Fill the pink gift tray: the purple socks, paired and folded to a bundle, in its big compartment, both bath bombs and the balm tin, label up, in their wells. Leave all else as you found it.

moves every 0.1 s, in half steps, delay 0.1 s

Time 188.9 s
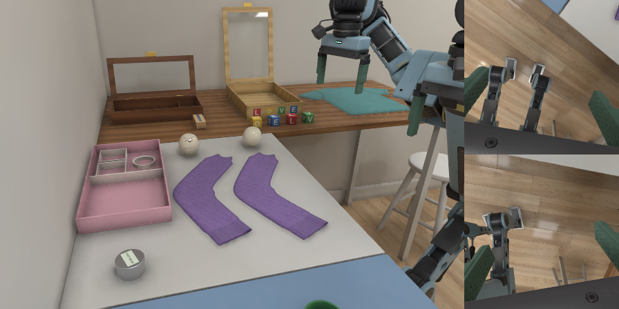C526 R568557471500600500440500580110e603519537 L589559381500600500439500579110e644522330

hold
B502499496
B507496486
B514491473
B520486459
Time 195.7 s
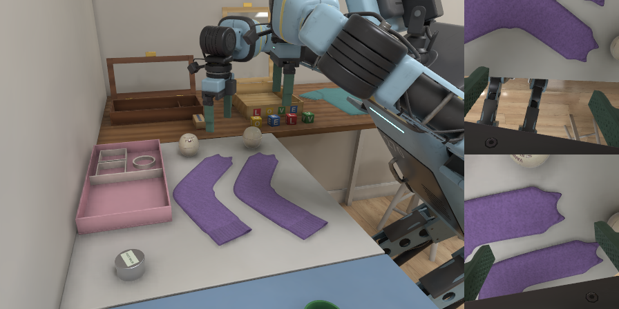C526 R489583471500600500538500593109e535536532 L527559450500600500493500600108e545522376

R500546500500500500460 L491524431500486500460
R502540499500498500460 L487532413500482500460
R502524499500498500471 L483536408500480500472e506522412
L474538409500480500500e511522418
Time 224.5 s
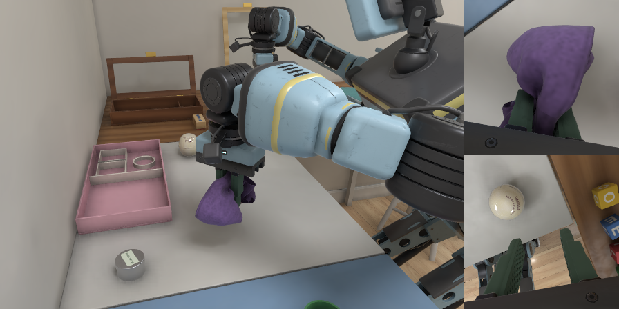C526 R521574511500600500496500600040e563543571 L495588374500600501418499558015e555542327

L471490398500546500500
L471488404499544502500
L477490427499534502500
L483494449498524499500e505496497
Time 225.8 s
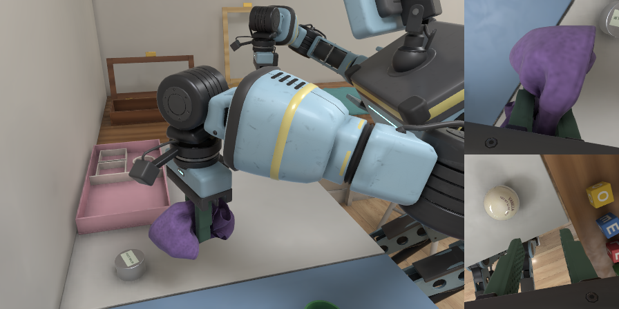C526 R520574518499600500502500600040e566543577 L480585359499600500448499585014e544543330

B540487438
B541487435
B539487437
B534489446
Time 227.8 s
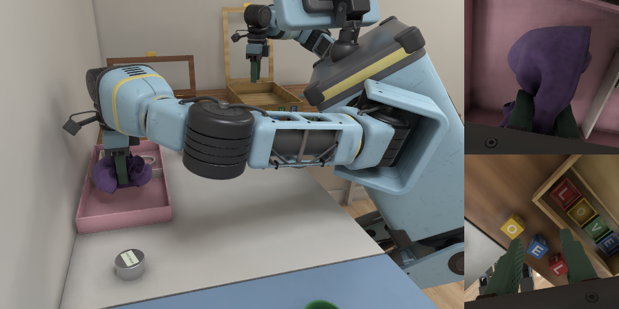C526 R520574558500600500531500595040e580543600 L437599416500600500475500597014e493550364

L500532500
L500526500
L500520500
L500512500
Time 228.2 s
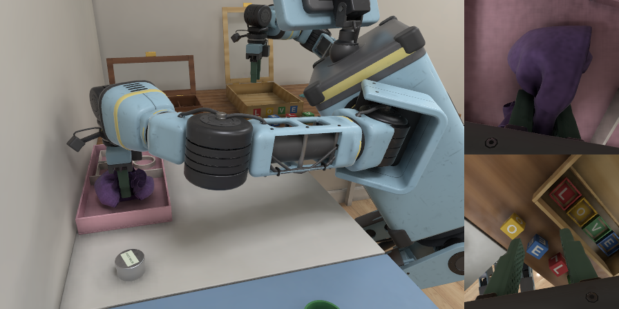C526 R520574558500600500531500595040e580543600 L437607416500600500475500597014e492553363

hold
hold
hold
L500500500500500500540
L500500500500500500540
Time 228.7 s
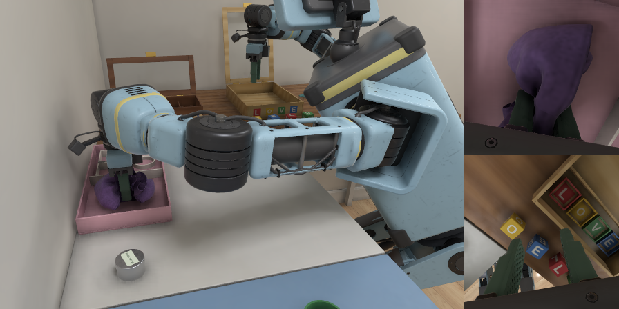C526 R520574558500600500531500595040e580543600 L437608416500600500475500597017e492554363

L500500500500500500540
L500500500500500500540
L500500500500500500537
hold
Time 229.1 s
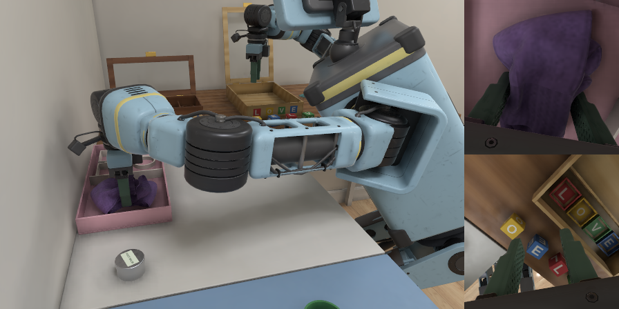C526 R520574558500600500531500595040e580543600 L437608416500600500475500597068e492554363

hold
hold
L500488500
L500468500
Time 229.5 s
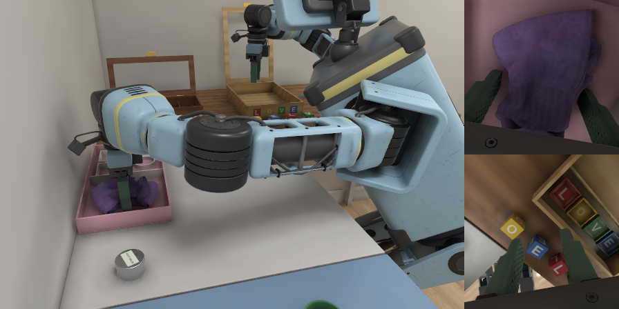C526 R520574558500600500531500595040e580543600 L437607416500600500475500597084e492553363

L500446500e501472502
L500428500e505462505
L505420505500502500500
L512422518499504502500
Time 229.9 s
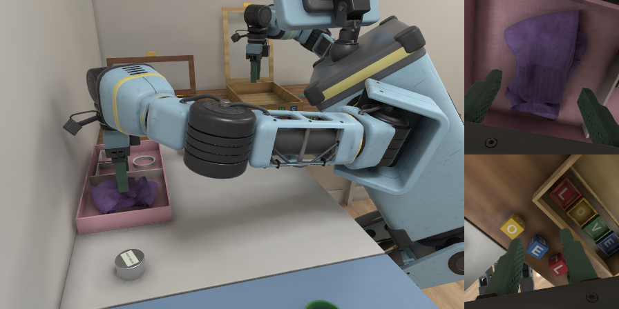C526 R520574558500600500531500595040e580542600 L437595416500600500475500597084e493548363

L524438538500508508500
L543470562499516516500
L552490579500520521500
L555496584500520521500
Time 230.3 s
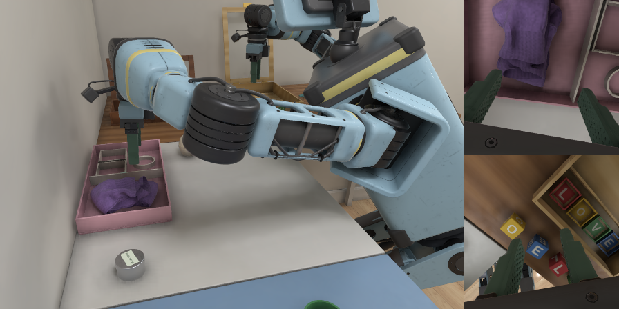C526 R520574558500600500531500595040e580543600 L446584429489599501486498599084e493542365

L557498585500520521500e493484523
L556498587501520519500e491482533
L556498587501520519500e489484538
L557500585500520521500e489482547
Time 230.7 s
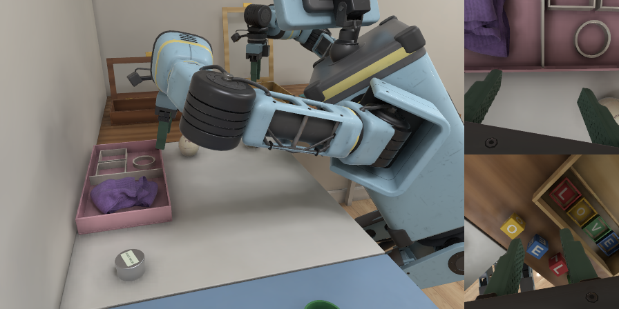C526 R520574558500600500531500595040e580543600 L458584448474596503501497600084e491539372

L557498585500522521500e490478549
L556498587503522520500
L557498585501520519500
L555498582501518519500
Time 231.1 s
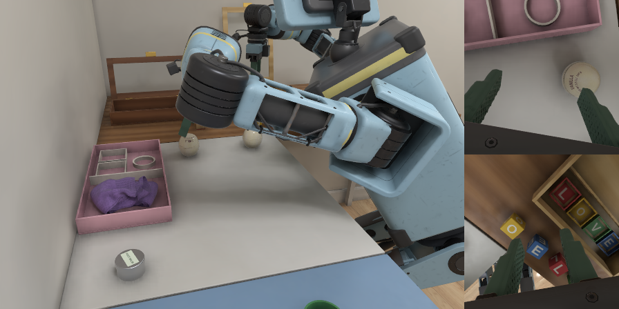C526 R520574558500600500531500595040e580543600 L469583465461592508516498599084e490535381

L546498571501516517500
L533500551501512513500
L520500531500508506500
hold
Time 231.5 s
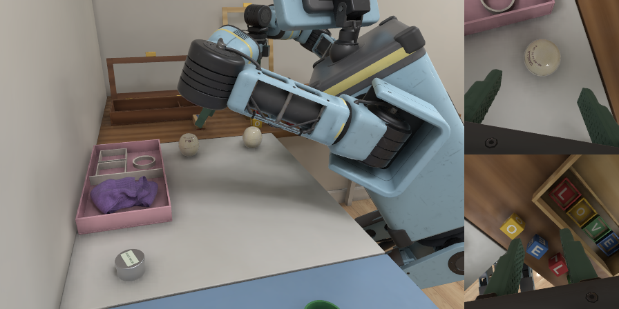C526 R520574558500600500531500595040e580543600 L479583479452587513527500596084e489532397

hold
L501500498
hold
L494508500
L483522501
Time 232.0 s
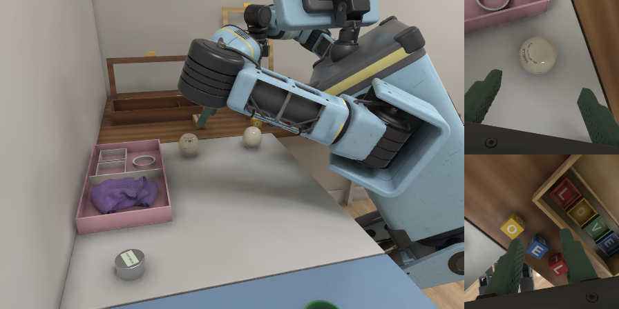C526 R520574558500600500531500595040e580543600 L479583479452587514527500596084e488533397

L471540500e494516498
L464550502
L466550503
L472546502
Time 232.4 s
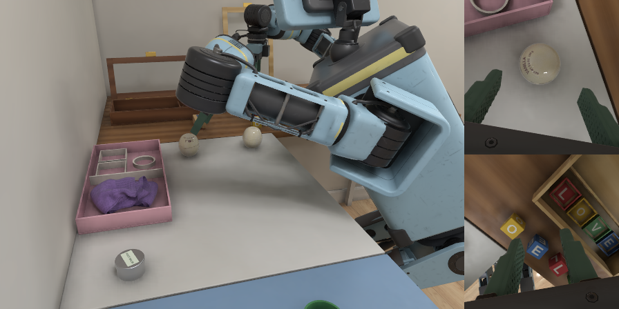C526 R520574558500600500531500595040e580542600 L472592479452587513527500596084e487538397

L476540504
L477538506
L481536507
L482532505
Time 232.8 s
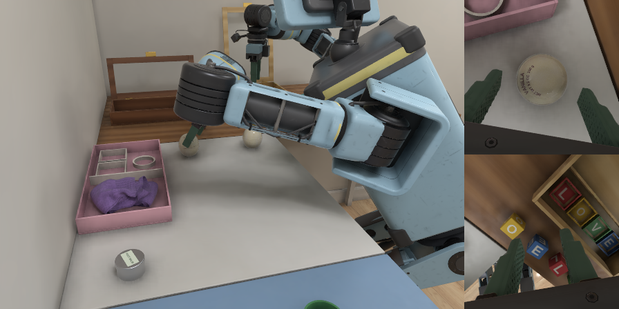C526 R520574558500600500531500595040e580542600 L468600480452587513527500596084e485542397

L487524502
hold
hold
hold
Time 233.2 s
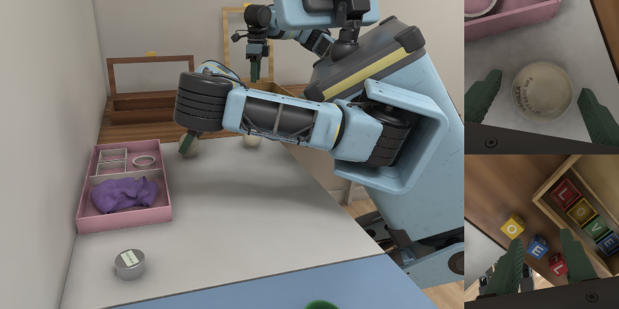C526 R520574558500600500531500595040e580542600 L465605481452587513527500596084e485545398

hold
L500500500500500500471
hold
hold
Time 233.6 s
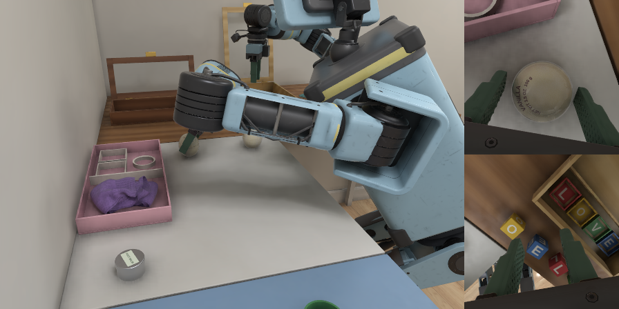C526 R520574558500600500531500595040e580542600 L465605481452587513527500596067e485545398

hold
L500496500
L500480500
L498460499
L485440496500502500500
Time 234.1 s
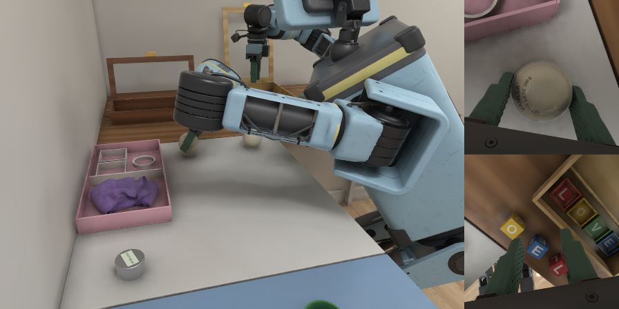C526 R520574558500600500531500595040e580542600 L465603481452587513527500596060e485544398

L468428489
L443442482500506500500
L422464475500510500500
L408480472502510501500
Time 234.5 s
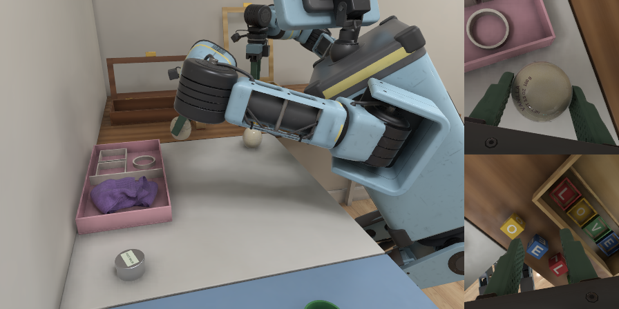C526 R520574558500600500531500595040e580542600 L456589478453587515531500595060e486540392

L406486471501510502500e501508475
L406488471499510502500e500508485
L409488470500510500500e498512493
L411490470500510500500e499510498
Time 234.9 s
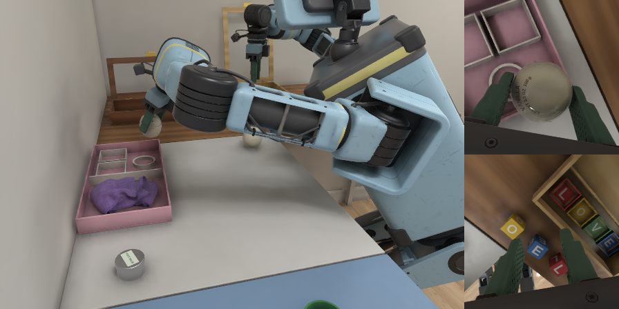C526 R520574558500600500531500595040e580542600 L435586472454587519538500593060e486542389

L416490474499508502500
L435490481499506502500
L458494488
L479496494499502502500
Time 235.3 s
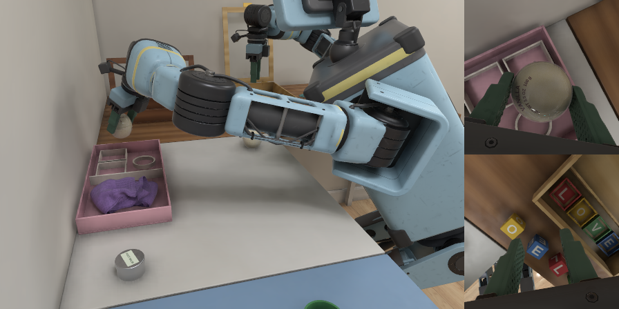C526 R520574558500600500531500595040e580543600 L420585467455587521543500590060e486544390

L494498498
hold
hold
L491520504
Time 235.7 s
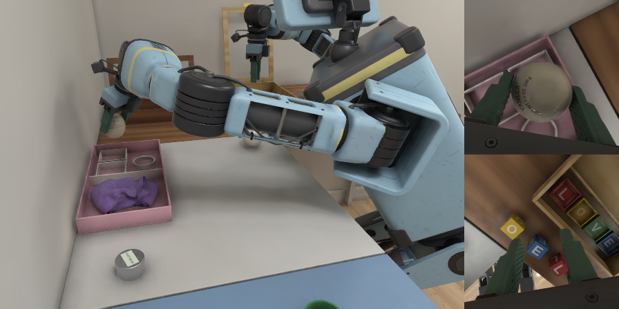C526 R520574558500600500531500595040e580543600 L417584466455587521543500590060e485544391

L481540509
L478556510
L479560508502500501500
L488556507
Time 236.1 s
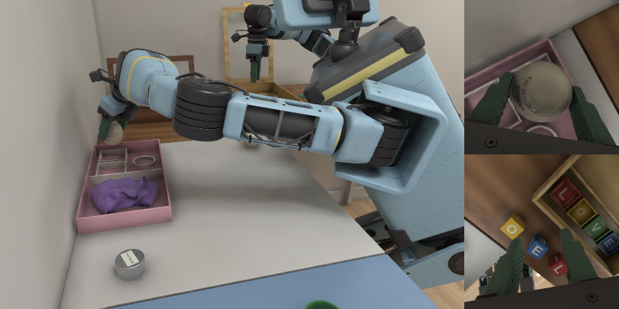C526 R520574558500600500531500595040e580543600 L414592467455587521543501590060e484548394

L495546503
L500534500
L501524498
L501514498
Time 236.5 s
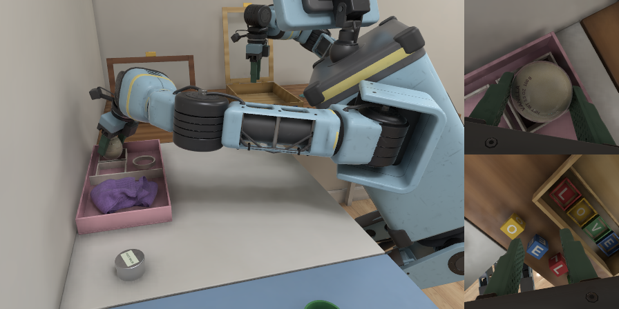C526 R520574558500600500531500595040e580543600 L412603468455586522544500590060e483554395

hold
hold
L502500501501500498510
L502500501501500498507
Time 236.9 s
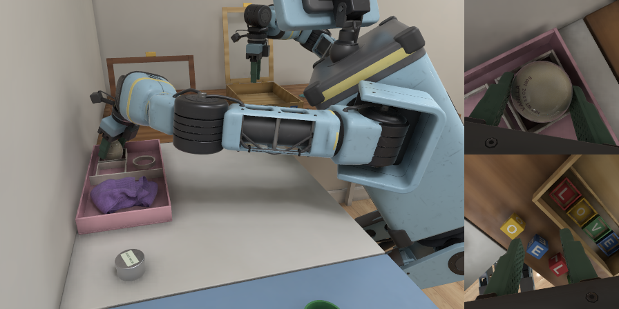C526 R520574558500600500531500595040e580543600 L412604468454586522544500590060e483554395

hold
hold
L502490499
L507470496
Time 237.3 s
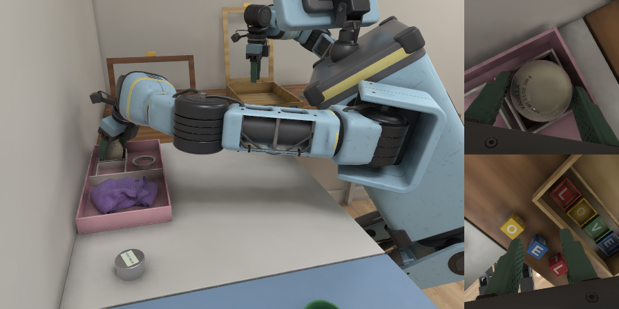C526 R520574558500600500531500595040e580543600 L412604468455587522544499590067e483554394

L512448493
L519432493
L533428495498502499500
L553438503497504497500
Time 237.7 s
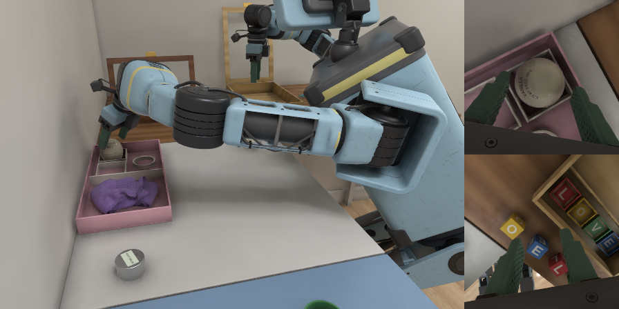C526 R520574558500600500531500595040e580543600 L416592467455587522544499590067e485547391

L573460513495506495500
L590482520494508492500e507474490
L599494524494510492500e506476493
L602500527495510490500e504482499
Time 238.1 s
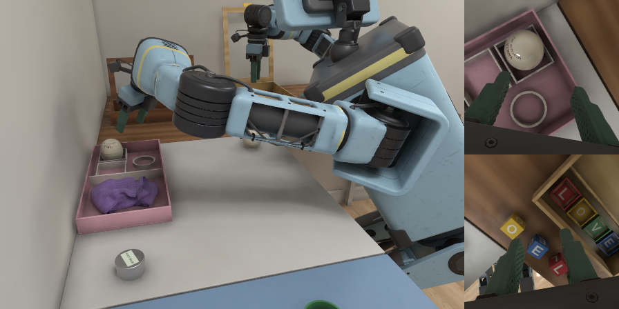C526 R520574558500600500531500595040e580542600 L433584470460589521548501588067e486541388

L602500529495510490500e505480504
L602502527493510490500
L602498527493510490500
L604498528495510490500
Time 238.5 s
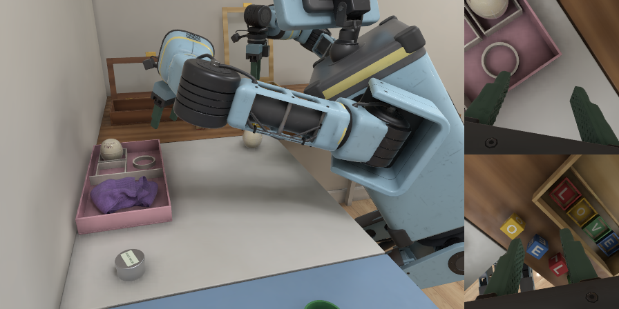C526 R520574558500600500531500595040e580542600 L456584476467592520555501584067e487537390

L602498529494510492500
L602498529492512491500
L602498527493512490500
L602498527495510490500e505480539
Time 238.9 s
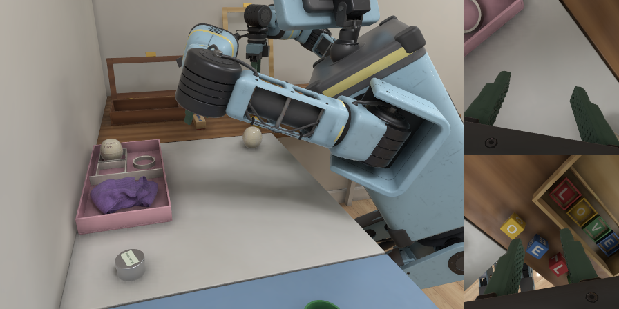C526 R520574558500600500531500595040e580542600 L478583482475595517562502579067e488534397

L601500527495510490500e508478544
L602498527495510490500e509480548
L601498527495510490500
L597498526494510492500
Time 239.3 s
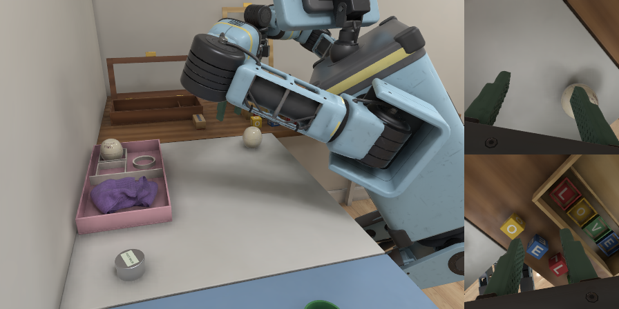C526 R520574558500600500531500595040e580543600 L501583488483597515567501574067e490530407

L583500522494508492500
L560500515495506495500
L535498508
L513498504501502498500
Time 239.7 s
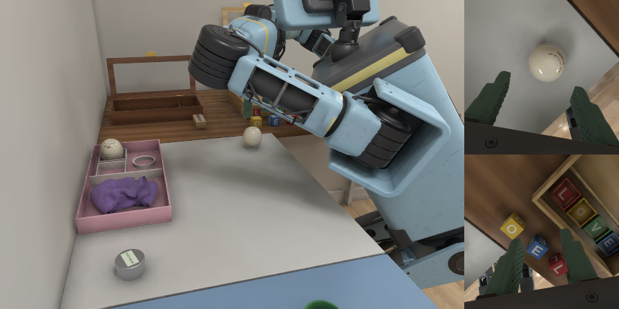C526 R520574558500600500531500595040e580543600 L517583492487598512571501570067e492528416

hold
hold
hold
L495516503500500500518
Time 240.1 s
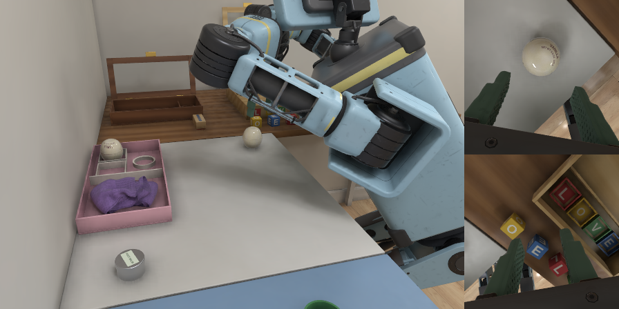C526 R520574558500600500531500595040e580543600 L518583492488599512572500570067e492528416

L492534506
L490548507e494518507
L487554509
L490550507
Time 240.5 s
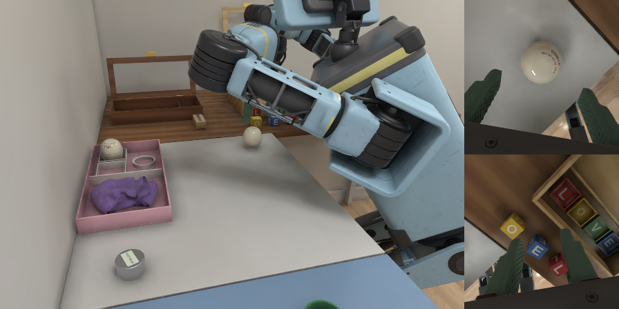C526 R520574558500600500531500595040e580543600 L516591494488599512572500570085e490533418

L491542508
L492538506
L494538507
L496534505500498500500
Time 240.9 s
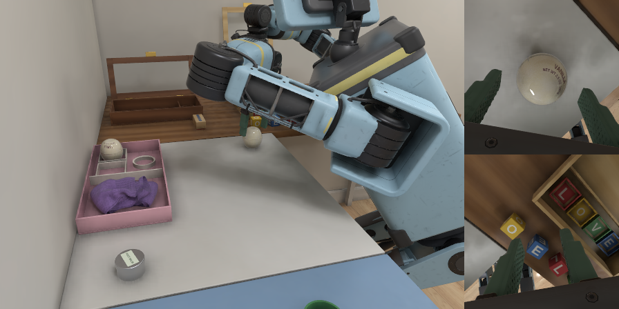C526 R520574558500600500531500595040e580543600 L514600495488599512572500570085e489538419

L497528503
L498516501
hold
L500500500
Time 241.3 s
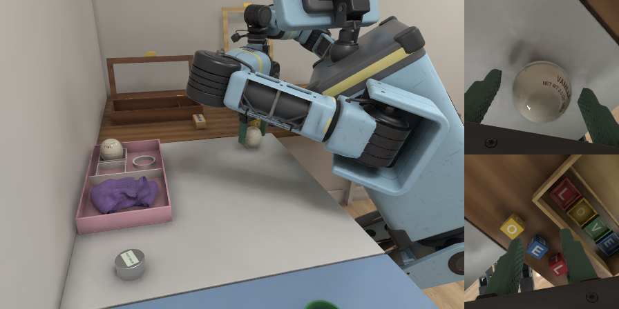C526 R520574558500600500531500595040e580543600 L513605496488599512571500570085e488540420

hold
L500500500500500500470
hold
hold
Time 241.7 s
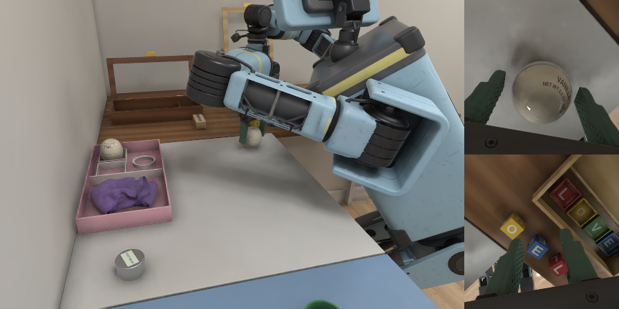C526 R520574558500600500531500595040e580543600 L513605496488599512571500570062e488540420

hold
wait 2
L500496500
L500478500
L496456499
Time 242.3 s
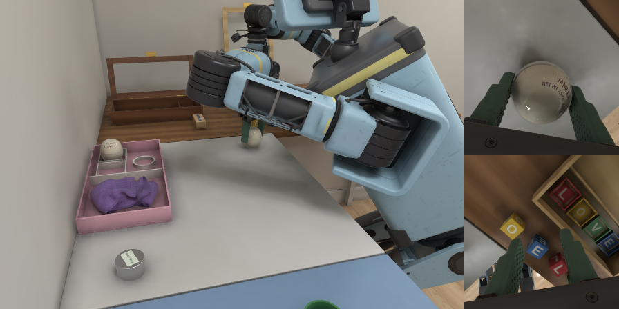C526 R520574558500600500531500595040e580543600 L513605496488599512571500570058e489539420

L480438490502498501500e505466474
L459432478501494502500
L433450464501490502500
L416474453503486505500
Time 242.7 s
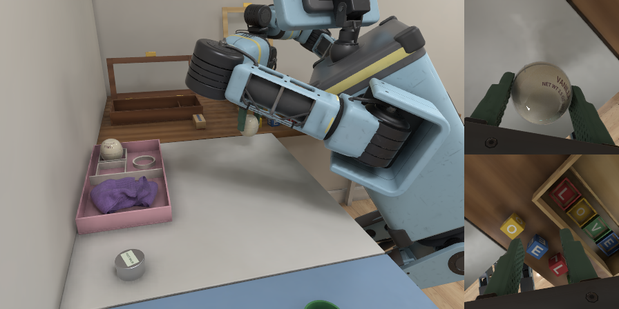C526 R520574558500600500531500595040e580543600 L507591493487598513569500572058e489534411

L408490451503484505500
L406494450503484505500
L406494450503484505500e499506439
L407492448503484505500e502504442
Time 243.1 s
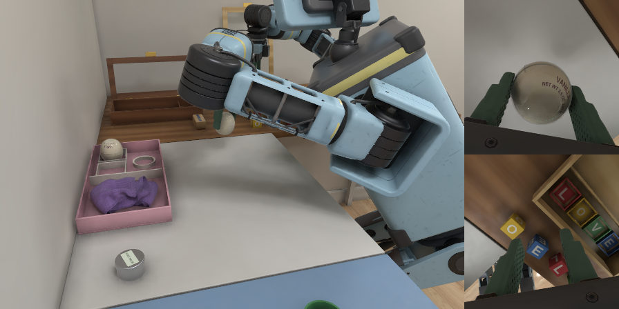C526 R520574558500600500531500595040e580543600 L487589482482598513560500580058e487536397

L409492449503486505500e502508449
L406494450503486505500e503510455
L406494450502484507500e503510459
L408494451500484506500e503510470
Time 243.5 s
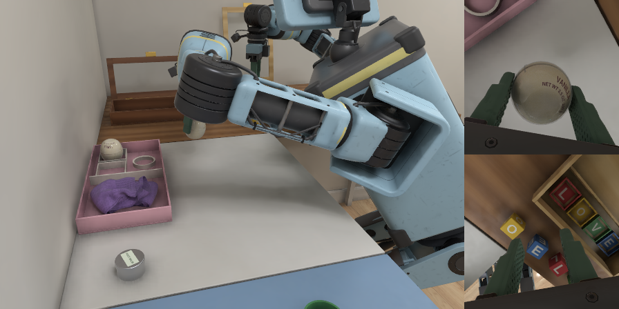C526 R520574558500600500531500595040e580543600 L469588472478597513552500585058e488537388

L408492451503484505500e504506472
L406492450503484505500
L407492448503484505500
L409494449503486505500
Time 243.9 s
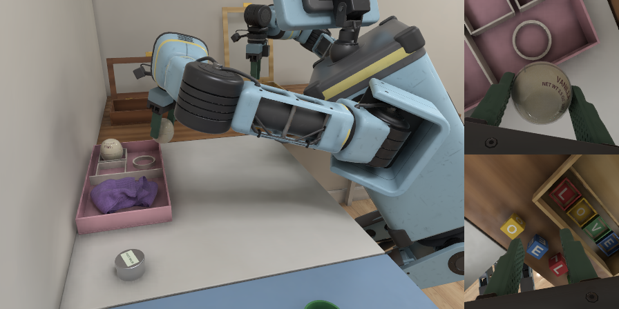C526 R520574558500600500531500595040e580543600 L448586461473596512541500591058e488539382

L410494451503486505500
L415494455503486505500
L435494465501488504500
L457496477501492504500
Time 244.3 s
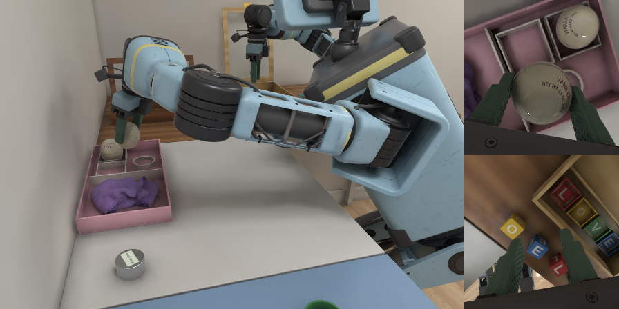C526 R520574558500600500531500595040e580543600 L428585450469595511531499595058e488542381

L478498490
hold
hold
hold
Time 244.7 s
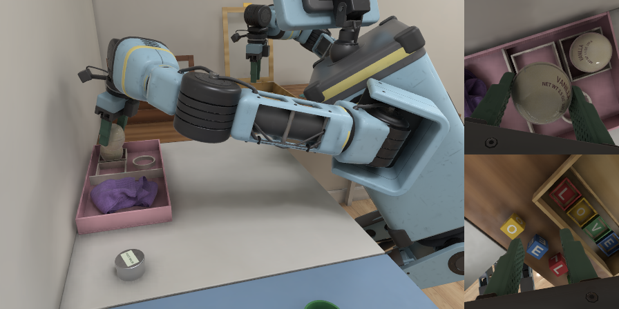C526 R520574558500600500531500595040e580543600 L422585447467594510528500596058e488542381

hold
L493518502
L484540506
L479554507
L482556505
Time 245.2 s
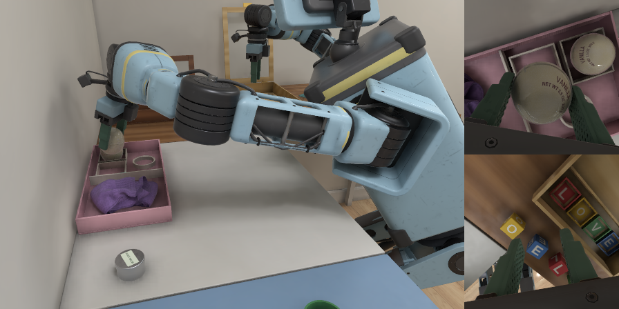C526 R520574558500600500531500595040e580543600 L420591447467594510528500596058e486546383

L491550504
L498542501
L500534500e498508499
L500526500
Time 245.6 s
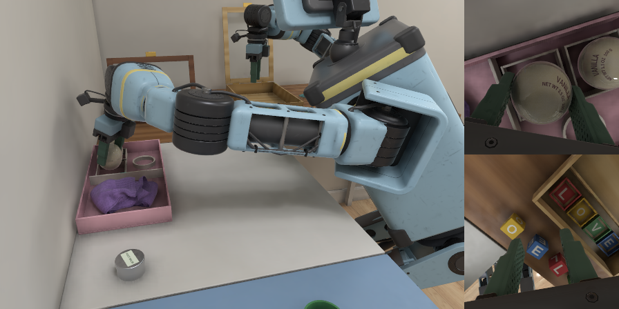C526 R520574558500600500531500595040e580543600 L418601448467594510528500596058e485550384

L502512501
hold
hold
hold
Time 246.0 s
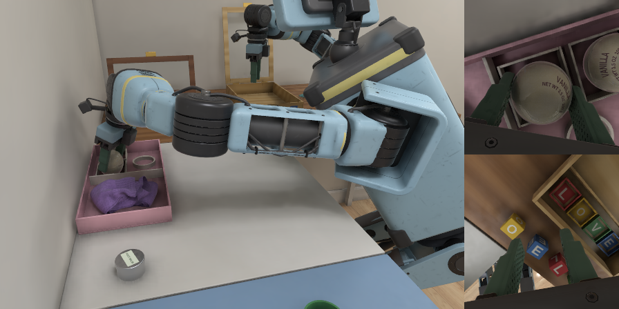C526 R520574558500600500531500595040e580543600 L418604448467594510528500596058e485550383

L500500500500500500510
L500500500500500500509
hold
hold
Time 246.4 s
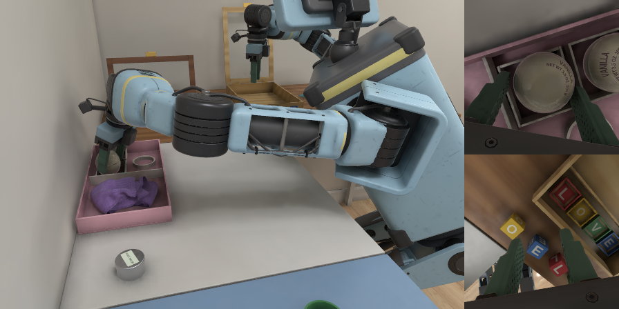C526 R520574558500600500531500595040e580543600 L418604448467594510528500596067e485550383

L502490499
L505470497
L509448496
L514432496
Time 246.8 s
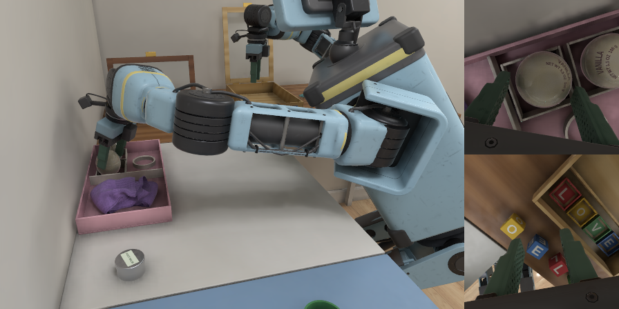C526 R520574558500600500531500595040e580543600 L419598447467594510528500596067e486548383

L520428483501498498500
L526440460499496496500
L531460436498494493500
L534482416499492489500
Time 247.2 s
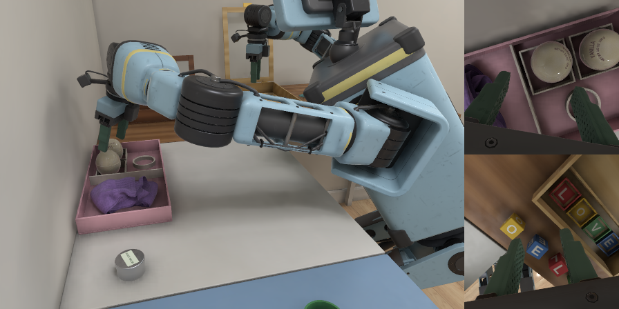C526 R520574558500600500531500595040e580543600 L425585439469595509525499597067e489542375

L537498407498492487500
L538504403498492487500e533500428
L538502405497492489500
L536500404497492489500
